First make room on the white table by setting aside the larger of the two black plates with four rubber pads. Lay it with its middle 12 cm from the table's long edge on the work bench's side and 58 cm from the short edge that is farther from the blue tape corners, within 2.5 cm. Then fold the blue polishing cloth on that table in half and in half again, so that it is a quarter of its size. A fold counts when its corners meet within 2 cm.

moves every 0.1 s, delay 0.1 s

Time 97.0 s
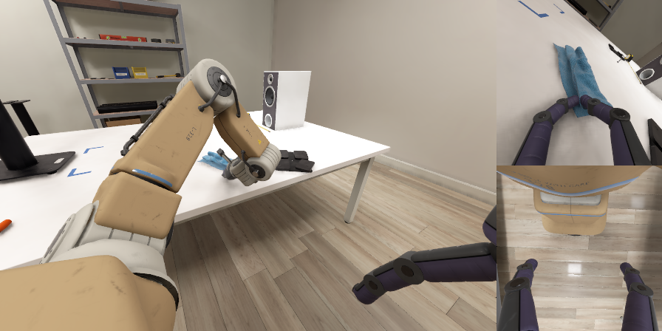C528 R534545256485599493454500589126t500426646i500574647e553500208 L481586409470541586565443550000t500509646i500494646e478509344

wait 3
L499497499
hold
L499498499
hold
Li500512495
Lt500496498i500506497
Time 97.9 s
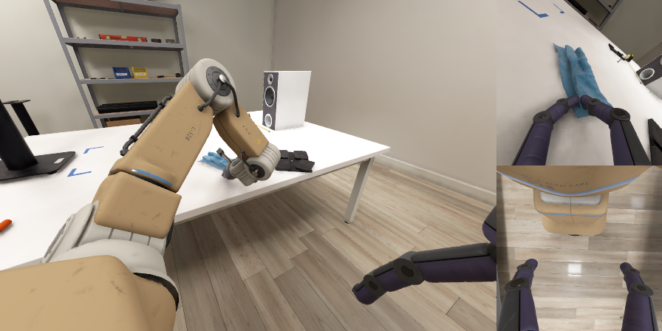C528 R534545256485599493454500589126t500426646i500574647e553500208 L480585409471541586565443550000t500509646i500494646e478509344

Lt500504499i500496499
Lt500510500i500488500
Lt500511501i500486501
hold
Li500495501
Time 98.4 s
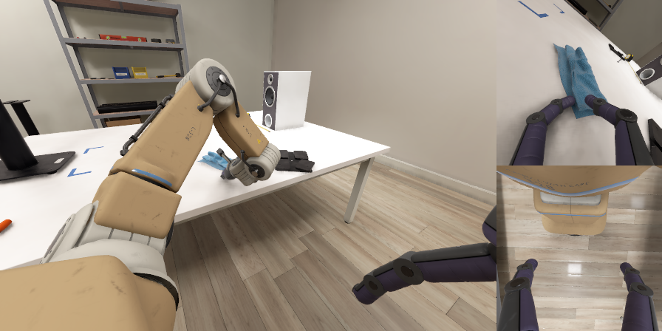C528 R534545256485599493454500589126t500426646i500574647e553500208 L480585409471541586565443550018t500518646i500484646e478509344

Lt500501500i500497501
Li500497501
Lt500499500i500496501
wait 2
L499491499496501505500t500509500i500486500
L498483499492502511500i500483500
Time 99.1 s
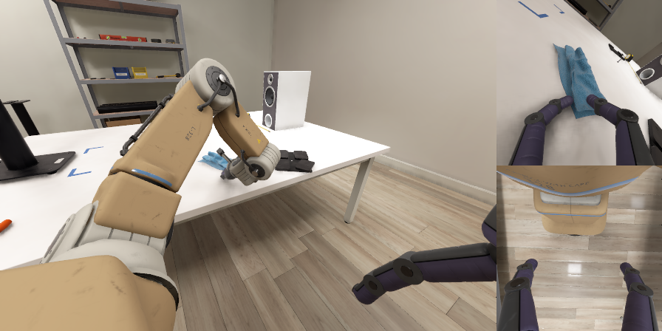C528 R534545256485599493454500589126t500426646i500574647e553500208 L480585409470543585567446551024t500521646i500480647e477508344

L497479501491503513500i500489500
L495480506490503514500i500498500
L489481514490504514500i500503500
L485482522490505513500
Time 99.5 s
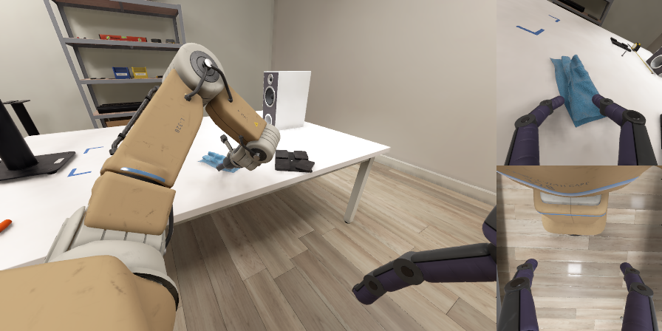C528 R534545256485599493454500589126t500426646i500574647e553500208 L479578411465547581577465554042t500528646i500469647e473504342

L483483526490505512500
L483484527489505513500
L483483527489505513500
L484484526491505512500e497506505
